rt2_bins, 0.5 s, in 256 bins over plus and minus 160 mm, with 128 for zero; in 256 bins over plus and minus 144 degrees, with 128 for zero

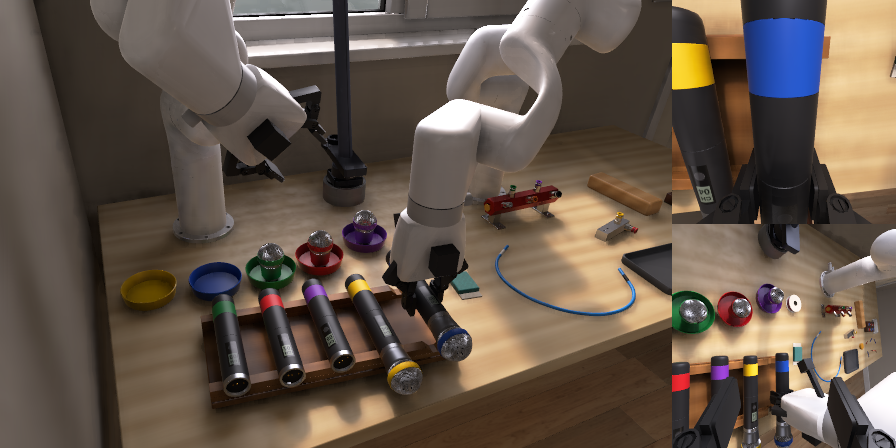R 379 -211 299, -43 60 -68, 3 76 65, 72. L 475 -32 82, -1 3 -100, 2 100 3, 34. Camera 1023 -362 585, -81 27 -52, 30 95 4

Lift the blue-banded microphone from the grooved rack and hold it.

0 126 128 126 128 128 127 50 87 108 186 128 111 113 255
